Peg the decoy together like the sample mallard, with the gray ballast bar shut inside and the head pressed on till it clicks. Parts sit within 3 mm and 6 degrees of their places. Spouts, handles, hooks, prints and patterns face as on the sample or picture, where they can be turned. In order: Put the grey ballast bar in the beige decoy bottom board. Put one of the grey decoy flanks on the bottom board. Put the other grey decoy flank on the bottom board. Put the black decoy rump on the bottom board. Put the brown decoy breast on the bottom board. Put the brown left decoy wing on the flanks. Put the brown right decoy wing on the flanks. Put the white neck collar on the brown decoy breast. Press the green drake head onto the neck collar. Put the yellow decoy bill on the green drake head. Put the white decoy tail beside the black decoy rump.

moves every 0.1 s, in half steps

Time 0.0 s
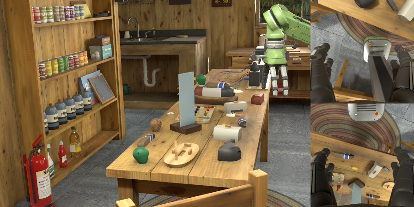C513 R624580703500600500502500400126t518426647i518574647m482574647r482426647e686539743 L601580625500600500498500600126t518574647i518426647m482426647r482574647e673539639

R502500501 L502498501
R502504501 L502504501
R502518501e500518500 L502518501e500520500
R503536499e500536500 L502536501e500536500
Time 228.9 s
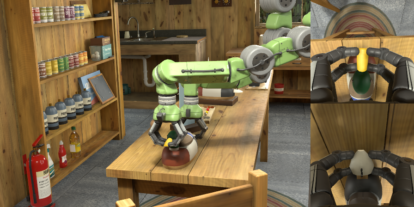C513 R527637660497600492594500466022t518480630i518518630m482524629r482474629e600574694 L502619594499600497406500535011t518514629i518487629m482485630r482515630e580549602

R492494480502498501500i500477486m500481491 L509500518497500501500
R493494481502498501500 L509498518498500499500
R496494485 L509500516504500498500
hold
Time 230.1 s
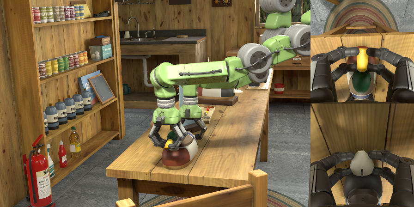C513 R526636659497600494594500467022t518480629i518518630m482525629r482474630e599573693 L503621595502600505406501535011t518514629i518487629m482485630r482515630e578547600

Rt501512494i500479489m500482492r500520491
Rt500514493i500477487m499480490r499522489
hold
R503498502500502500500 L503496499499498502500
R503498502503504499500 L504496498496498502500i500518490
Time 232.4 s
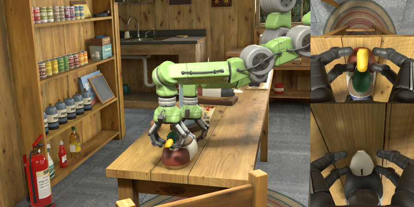C513 R526636659499600497593500463052t518466634i518534633m482534633r482466634e598573692 L503620595500600501405500532033t518525630i518476630m482475630r482525631e580549601

R502482501 L503482499
R504466505 L502464497
R507450512 L501450491
R513436531 L493438471
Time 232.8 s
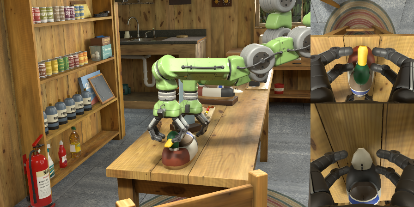C513 R527630660498600496593500463052t518466634i518534633m482534633r482466634e599572693 L503614594500600501405500532033t518525630i518476630m482475630r482525631e580547601

R520424549 L485434451
R523412559 L481440442
R521404555 L482454444498500499500
R514410536 L489474463
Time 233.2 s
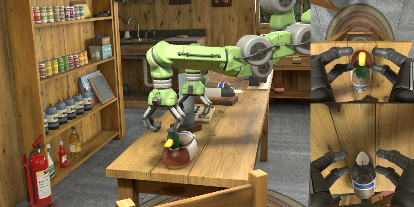C513 R531612671498600496593501463052t518466634i518534633m482534633r482466634e604568697 L499602583500600501405500532033t518525630i518476630m482475630r482525631e575538595

R508426517 L496488485
R504454505
R503478502
hold
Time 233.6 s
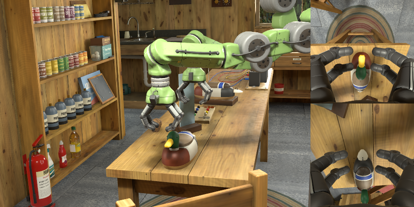C513 R532601673498600496593500463052t518466634i518534633m482534633r482466634e603563697 L498601581501600500405500532033t518525630i518476630m482475630r482525631e574537594

R502498501
hold
hold
hold
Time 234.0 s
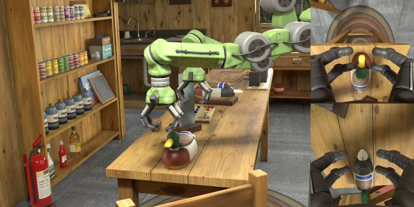C513 R532601673499600496593500463052t518466634i518534633m482534633r482466634e603562697 L498601581500600500405500532033t518525630i518476630m482475630r482525631e574537595

hold
hold
hold
hold
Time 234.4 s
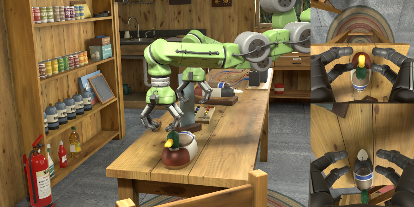C513 R532601673499600497593500463052t518466634i518534633m482534633r482466634e603562697 L498601581500600500405500532033t518525630i518476630m482475630r482525631e574537595

done
